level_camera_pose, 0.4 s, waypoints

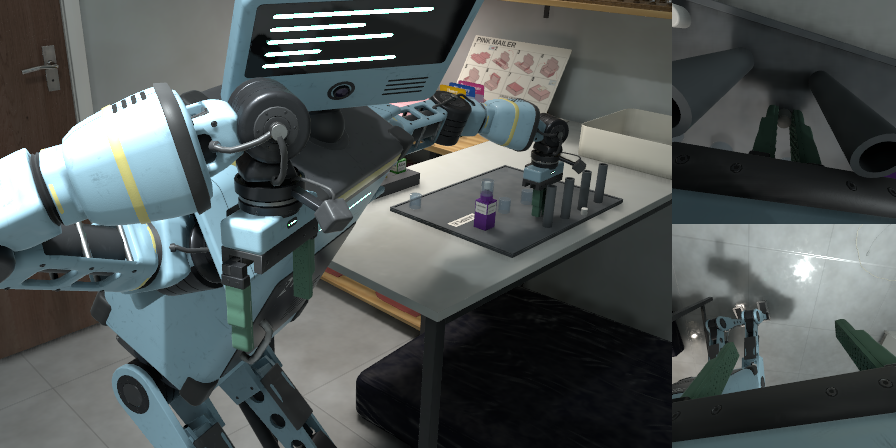R -64 398 690, 0 100 0, -46 0 -89, 110. L 508 707 1729, 0 100 0, -71 0 -70, 15. Base. Camera 736, 0 40 92, 100 0 0
R484599423500600500454500411110 L627677682500600500429500430015 B500500500

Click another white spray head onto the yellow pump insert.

L618659686500600500429500430008
